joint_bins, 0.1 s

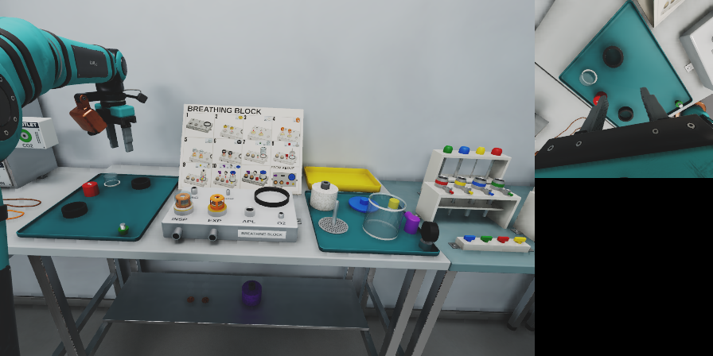R joints 5 14 80 0 86 -140, 800 -67 167, -1 0 -100, -70 -71 0, 57. Camera -76 -241 436, 86 -29 -41, -30 -95 4

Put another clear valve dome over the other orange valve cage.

124 134 122 128 128 132 132
